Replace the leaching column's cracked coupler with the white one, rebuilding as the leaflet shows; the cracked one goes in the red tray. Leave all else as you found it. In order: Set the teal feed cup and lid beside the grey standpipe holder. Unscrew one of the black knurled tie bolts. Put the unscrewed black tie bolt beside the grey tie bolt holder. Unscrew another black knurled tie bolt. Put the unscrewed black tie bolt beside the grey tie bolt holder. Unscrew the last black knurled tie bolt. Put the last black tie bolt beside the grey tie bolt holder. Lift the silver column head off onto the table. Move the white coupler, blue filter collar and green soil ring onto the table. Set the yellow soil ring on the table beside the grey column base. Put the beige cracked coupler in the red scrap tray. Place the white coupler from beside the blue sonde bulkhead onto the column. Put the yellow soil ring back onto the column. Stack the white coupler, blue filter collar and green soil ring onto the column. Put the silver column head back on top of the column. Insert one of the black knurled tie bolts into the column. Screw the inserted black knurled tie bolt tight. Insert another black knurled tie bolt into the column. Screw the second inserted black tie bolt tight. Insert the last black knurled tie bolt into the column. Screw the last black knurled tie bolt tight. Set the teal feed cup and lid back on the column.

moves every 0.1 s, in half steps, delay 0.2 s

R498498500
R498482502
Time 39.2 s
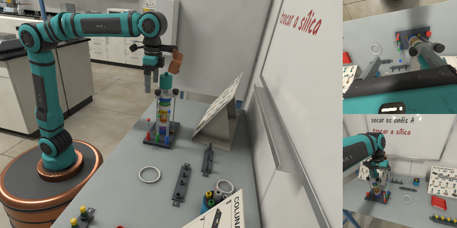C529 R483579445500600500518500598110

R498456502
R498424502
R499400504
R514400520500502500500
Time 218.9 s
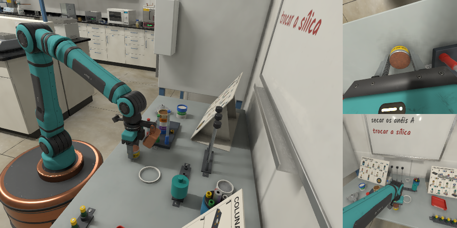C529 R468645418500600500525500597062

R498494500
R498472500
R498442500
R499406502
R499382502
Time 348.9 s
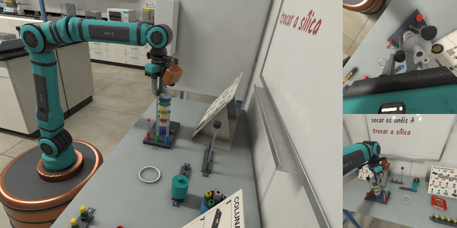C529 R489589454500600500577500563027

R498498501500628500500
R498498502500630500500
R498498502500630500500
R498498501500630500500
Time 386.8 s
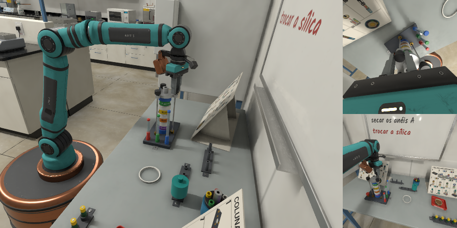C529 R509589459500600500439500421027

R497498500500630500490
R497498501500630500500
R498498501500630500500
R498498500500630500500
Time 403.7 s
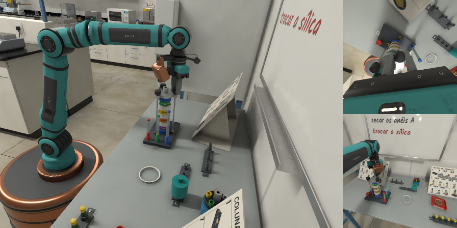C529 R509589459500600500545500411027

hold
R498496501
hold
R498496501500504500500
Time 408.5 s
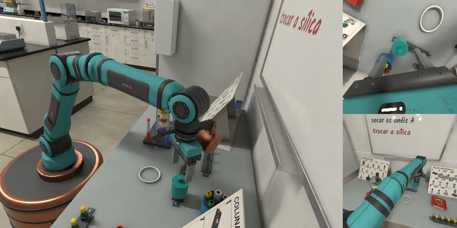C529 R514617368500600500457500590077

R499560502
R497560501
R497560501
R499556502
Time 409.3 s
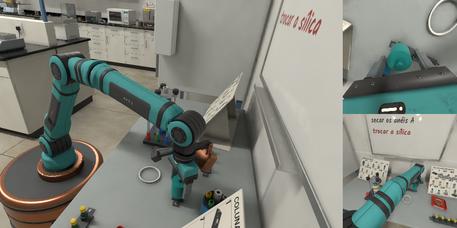C529 R514636368500600500457500590077

hold
R498496504500500500475
hold
hold
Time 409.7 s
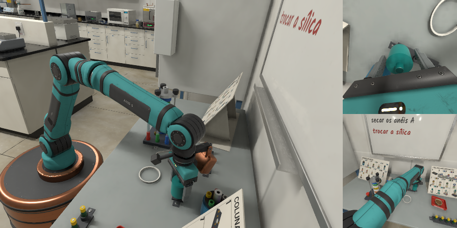C529 R514638368500600500457500590077

hold
R499492502
R499468502500500500495
R498438504
R495404515
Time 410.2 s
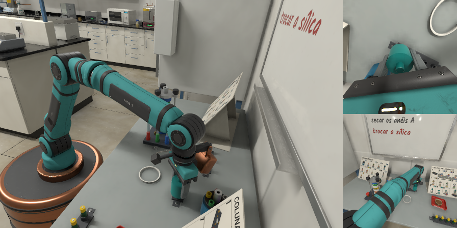C529 R514638368500600500457500590056

R492388531500504500500
R488390558500512500500
R484404581500518500500
R482416599500522500500
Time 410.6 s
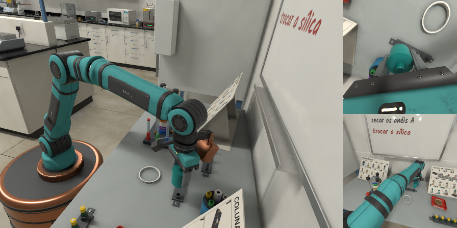C529 R513624370500600500458500591056

R481424607500522500500
R480426608500522500500
R480428607500522500500
R480426607500522500500
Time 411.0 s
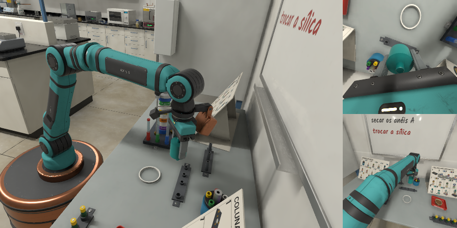C529 R511608386500600500469500595056

R479426608500522498500
R481428608502522498500
R479428608502524500500
R481428608502524500500
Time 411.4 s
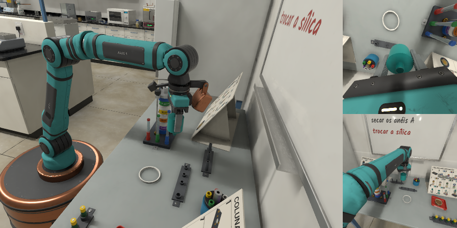C529 R507596405500600499483501598056

R481428609500522500500
R479428609500522500500
R479428607500522500500
R481428608502522500500
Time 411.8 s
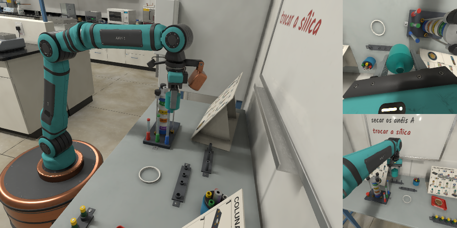C529 R504583424500600500497500600056

R480426607502522500500
R480428608502522500500
R479438605500522500500
R481474594500520500500
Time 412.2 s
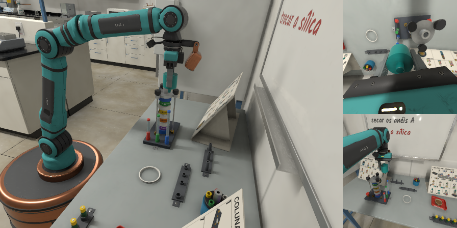C529 R501571443500600500511500599056

R486520578500516500500
R490550547
R493556522502504500500
R497538505
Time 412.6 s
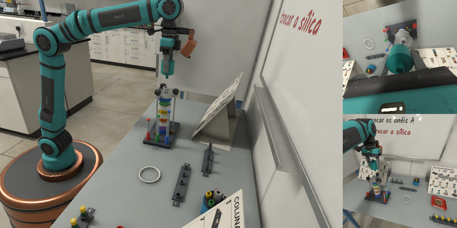C529 R498565460500600499524501597056

hold
R498500499
hold
hold
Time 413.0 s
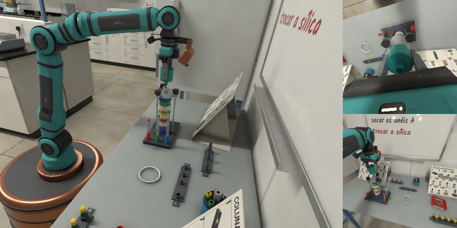C529 R498573463500600500525500597056

hold
hold
hold
R498498499
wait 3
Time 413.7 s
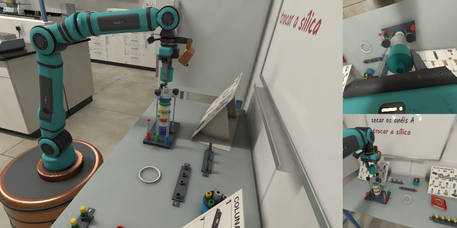C529 R497573463500600500525500597056

hold
R496502501
R497506503
R497508503
R496510501
R498510501
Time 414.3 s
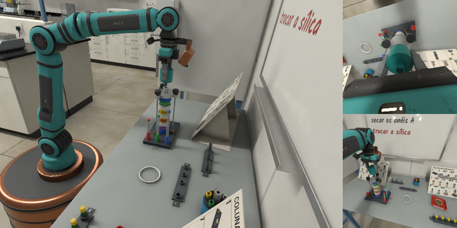C529 R497574463500600500525500597056

R498510501
R498508501
R498510501
R498510501
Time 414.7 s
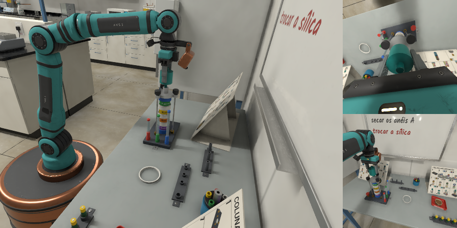C529 R497576463500600500525500597056

R498510501
R498510501
R498508501
R498510501
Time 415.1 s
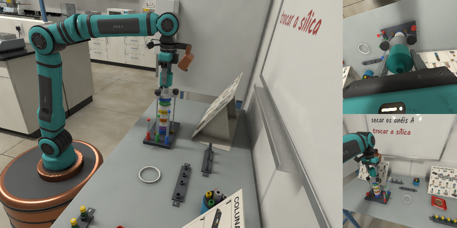C529 R497579463500600500525500597056

R498510501
R498510499
R498508499
R498506501
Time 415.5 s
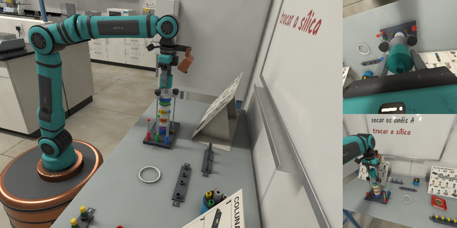C529 R497581463500600500525500597056

R498498501
hold
hold
hold
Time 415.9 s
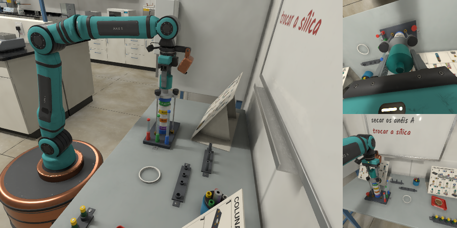C529 R497581463500600500525500597056

hold
hold
R498498501500500500524
hold
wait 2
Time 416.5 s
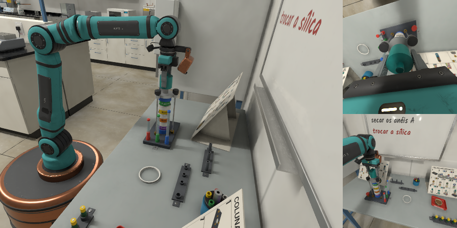C529 R497581463500600500525500597068

R496492501
R496470501
R498444501500500500503
R498420501
R498406501500500500519
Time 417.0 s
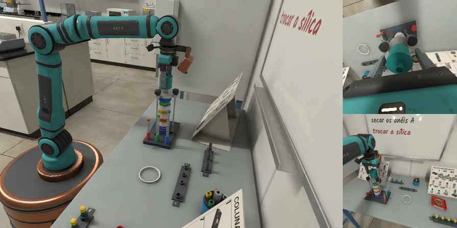C529 R497580463500600500525500597080

R498400501
R498400501500500500510
R498414501
R496432501
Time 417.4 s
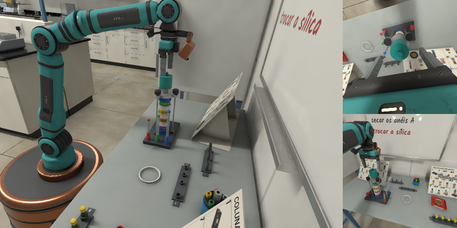C529 R497565463500600500525500597100

R496458501
hold
hold
hold
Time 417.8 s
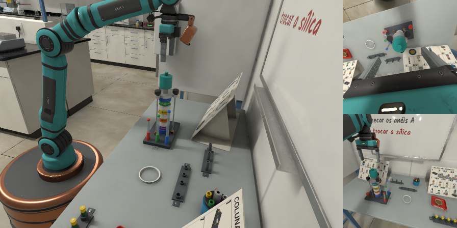C529 R497552463500600500525500597110

hold
hold
hold
hold
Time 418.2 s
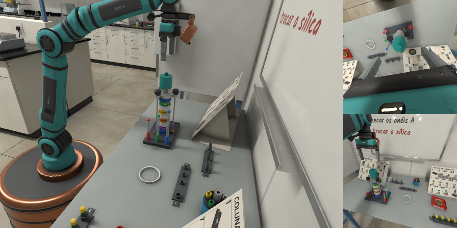C529 R497552463500600500525500597110

hold
hold
hold
hold
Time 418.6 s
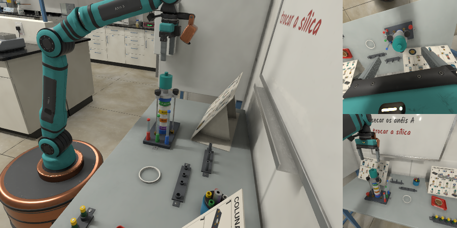C529 R497552463500600500525500597110

done
